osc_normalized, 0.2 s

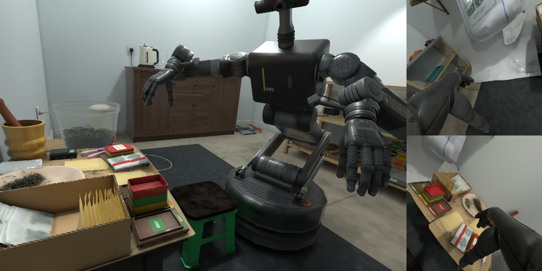R 580 -282 254, 9 0 -100, 100 0 9, 89, tips 15 -12 123, 19 105 124, 4 79 121, -13 88 122, -28 96 106. L 560 348 182, 16 6 -98, -93 -33 -17, 96, tips 15 12 123, 21 -106 124, 4 -106 125, -13 -107 122, -28 -104 102. Base. Camera 1098 384 379, -74 -62 -28, -66 75 8

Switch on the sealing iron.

[0.000, 0.000, 0.000, 0.000, 0.000, 0.000, -0.49, 0.000, 0.000, 0.000, -0.007, 0.000, 0.000, 0.010, -0.084, -0.175, 0.012, -0.142, -0.245, 0.026, -0.224, -0.212, 0.000, 0.000, 0.000, 0.000, 0.000, 0.000, -1.00, 0.000, 0.000, 0.000, 0.000, 0.000, 0.000, 0.000, 0.000, 0.000, 0.000, 0.000, 0.000, 0.000, 0.000, 0.000, 0.000, 0.000, 0.000]
